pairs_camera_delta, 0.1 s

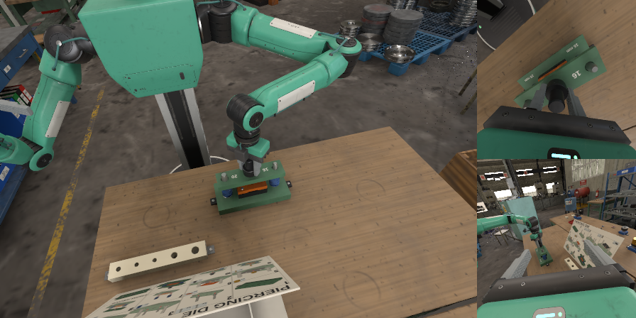R -471 -61 480, 98 19 -5, -17 73 -66, 110. L 33 28 728, 8 67 74, 84 35 -41, 41. Base. Camera 697, -8 -67 -74

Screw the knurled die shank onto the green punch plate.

R: position x=+0 y=+0 z=+0 rotation rx=-0.1 ry=+0.0 rz=+0.0 | L: position x=+0 y=+0 z=+1 rotation rx=+0.0 ry=-0.3 rz=-0.4 grip=+13 | base forward=+0 left=+0 turn_left=+0.0
